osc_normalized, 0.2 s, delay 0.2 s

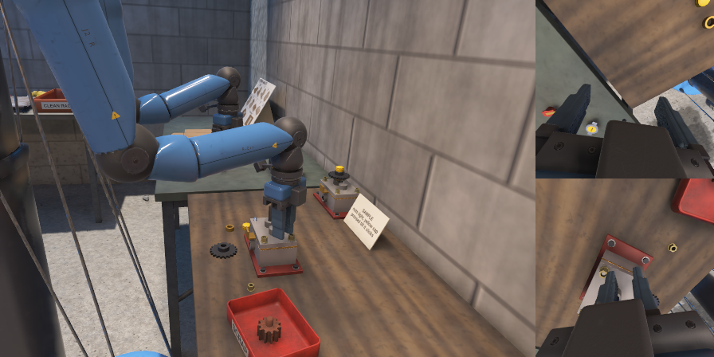R 471 -71 109, 1 0 -100, -78 -62 0, 24. L 396 348 170, 0 0 -100, -70 -71 0, 94. Base. Camera 257 -781 517, 22 91 -36, 97 -22 4

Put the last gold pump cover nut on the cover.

[-0.188, -0.132, -0.132, -0.009, -0.004, 0.574, 0.49, 0.000, 0.000, 0.000, 0.000, 0.000, 0.000, -1.00, 0.000, 0.000, 0.000]
